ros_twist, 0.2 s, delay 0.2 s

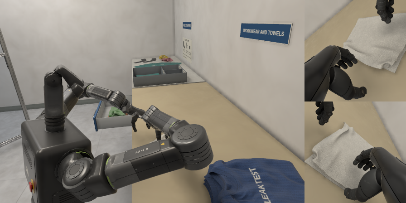R 501 -87 903, 5 2 -100, 94 34 5, 60, tips 15 10 124, 21 84 125, 4 84 125, -13 85 121, -27 87 109. L 500 94 903, 5 -2 -100, -94 35 -5, 60, tips 15 -9 124, 21 -84 125, 4 -84 125, -13 -85 122, -28 -87 109. Base. Camera -57 -729 1458, 57 73 -37, 77 -63 -6

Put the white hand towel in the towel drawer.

right_twist: {linear: {x: 0.000, y: 0.000, z: 0.000}, angular: {x: 0.00, y: 0.00, z: 0.00}}
right_gripper: {position: 0.060}
right_thumb: {thumb_x: 0.000, thumb_y: 0.000, thumb_z: 0.000}
right_index: {index_x: 0.000, index_y: 0.000, index_z: 0.000}
right_middle: {middle_x: 0.000, middle_y: 0.000, middle_z: 0.000}
right_ring: {ring_x: 0.000, ring_y: 0.000, ring_z: 0.000}
right_little: {little_x: 0.000, little_y: 0.000, little_z: 0.000}
left_twist: {linear: {x: 0.000, y: 0.000, z: 0.000}, angular: {x: 0.00, y: 0.00, z: 0.00}}
left_gripper: {position: 0.060}
left_thumb: {thumb_x: 0.000, thumb_y: 0.000, thumb_z: 0.000}
left_index: {index_x: 0.000, index_y: 0.000, index_z: 0.000}
left_middle: {middle_x: 0.000, middle_y: 0.000, middle_z: 0.000}
left_ring: {ring_x: 0.000, ring_y: 0.000, ring_z: 0.000}
left_little: {little_x: 0.000, little_y: 0.000, little_z: 0.000}
cmd_vel: {linear: {x: -0.001, y: -0.016}, angular: {z: 0.00}}
